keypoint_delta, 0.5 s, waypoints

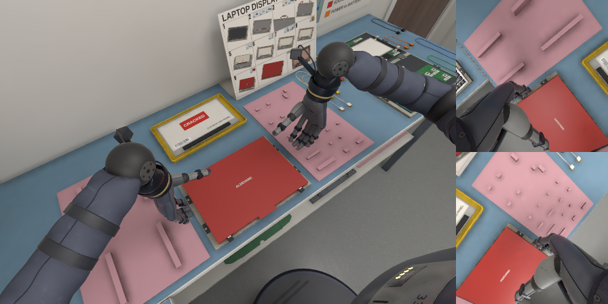R 130 515 411, -64 64 -42, 54 76 35, 96, tips 15 -12 123, 21 106 124, 4 107 125, -12 107 121, -28 104 102. L -107 515 256, 64 64 42, 54 -76 35, 96, tips 15 12 123, 22 -106 124, 4 -107 125, -12 -107 122, -28 -105 102. Base. Camera 634, -4 82 58, 100 5 0

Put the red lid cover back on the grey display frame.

done
